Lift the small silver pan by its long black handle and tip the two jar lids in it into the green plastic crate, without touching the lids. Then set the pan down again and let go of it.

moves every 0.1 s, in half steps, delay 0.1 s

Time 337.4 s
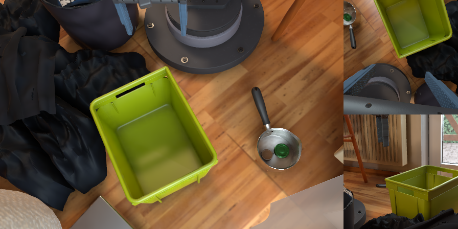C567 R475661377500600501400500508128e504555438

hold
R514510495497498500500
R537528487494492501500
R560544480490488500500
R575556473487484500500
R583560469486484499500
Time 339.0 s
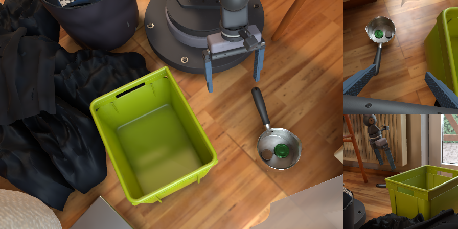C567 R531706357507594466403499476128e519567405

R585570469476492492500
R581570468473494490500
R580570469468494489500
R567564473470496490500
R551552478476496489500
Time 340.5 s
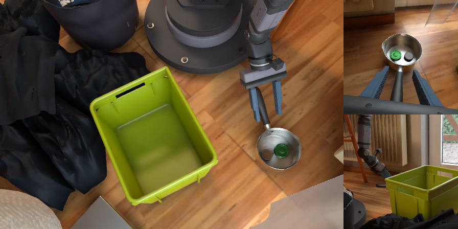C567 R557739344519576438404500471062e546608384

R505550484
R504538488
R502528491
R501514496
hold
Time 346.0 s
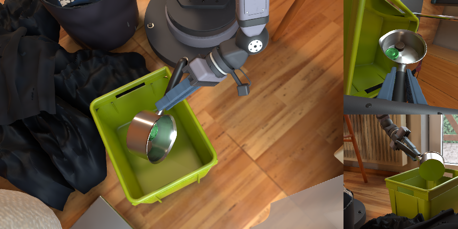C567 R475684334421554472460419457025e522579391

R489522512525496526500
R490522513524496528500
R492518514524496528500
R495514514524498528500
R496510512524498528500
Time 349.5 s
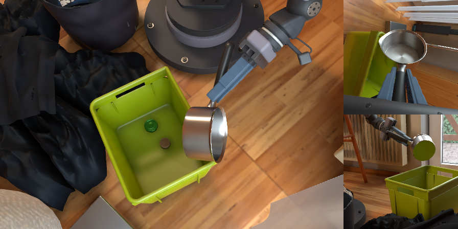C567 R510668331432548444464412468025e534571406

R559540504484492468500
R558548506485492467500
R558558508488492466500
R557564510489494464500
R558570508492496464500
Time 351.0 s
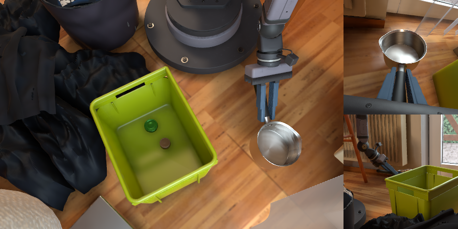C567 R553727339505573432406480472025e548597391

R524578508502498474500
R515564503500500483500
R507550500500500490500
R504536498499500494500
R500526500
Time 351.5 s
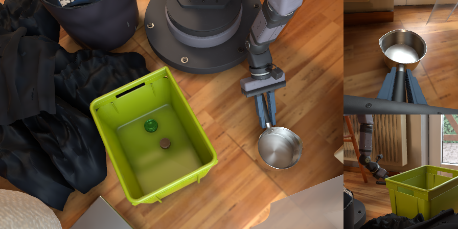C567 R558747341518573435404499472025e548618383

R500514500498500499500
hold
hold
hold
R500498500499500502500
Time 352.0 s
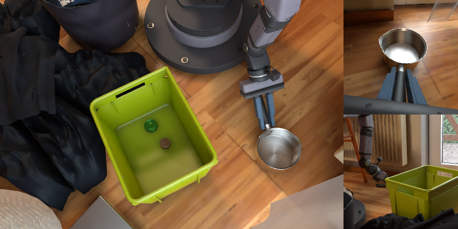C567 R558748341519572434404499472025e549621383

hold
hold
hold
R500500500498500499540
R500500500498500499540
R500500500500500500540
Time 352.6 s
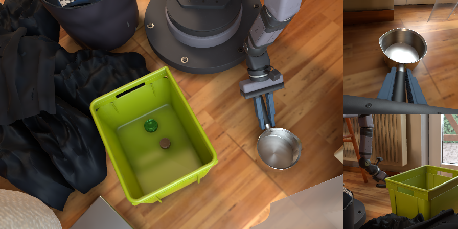C567 R558748341519572433404499472049e549621383

R499500502502500501512
R500500500
R500500500500500500500
R500492500
R500470500501500498500
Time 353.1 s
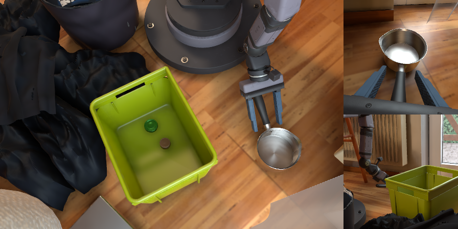C567 R558748341519572433404499472075e549621383

R498446499
R498424499
R500412500
R501406498
R500414500
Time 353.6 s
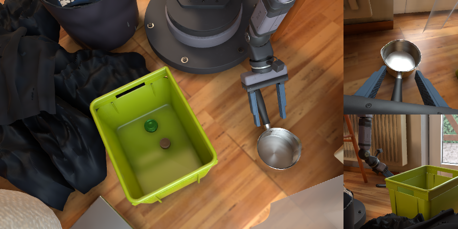C567 R558732341520572434404500472075e546605385

R500430500
R500450500
R500476500
hold
hold
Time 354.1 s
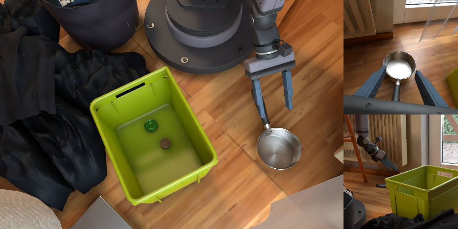C567 R558716341520572434404500472075e542588392

R501500498
hold
hold
hold
hold
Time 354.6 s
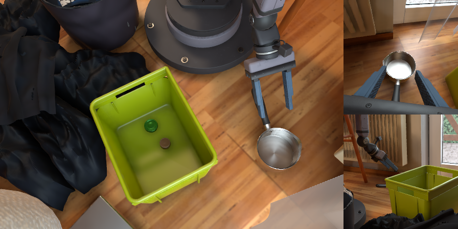C567 R558716341520572434404500472075e542588392

hold
hold
hold
hold
hold
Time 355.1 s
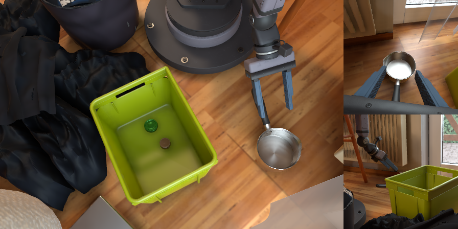C567 R558716341520572434404500472075e542588392

done
